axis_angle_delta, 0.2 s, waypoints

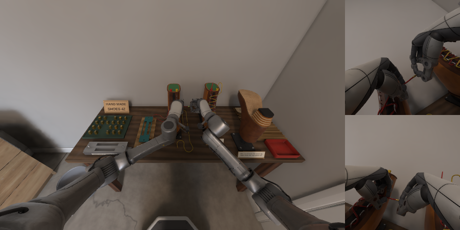R 718 -118 169, 67 47 -57, 65 1 76, 0, tips 18 44 122, 20 57 124, 7 48 68, -11 46 60. L 731 -64 159, 79 -28 -55, -55 8 -83, 0, tips 18 -43 124, 20 -59 125, 7 -47 80, -11 -43 71. Base. Head 0 42. Camera 139 -1 619, 74 0 -67, 0 -100 0

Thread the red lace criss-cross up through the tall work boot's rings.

right position: 0.1 -0.1 0.0; rotation: 0.96 -0.17 -0.21 0.3; thumb: 0.1 0.6 -0.3; index: 0.1 -0.5 -0.2; middle: 0.0 0.0 0.0; ring: 0.0 -0.1 0.1
left position: 0.2 0.6 0.0; gripper: 0.0; thumb: 0.1 -0.6 -0.2; index: 0.1 0.5 -0.2; middle: 0.0 0.0 -0.1; ring: 0.0 0.0 -0.1
base: 0.0 0.0 0.0
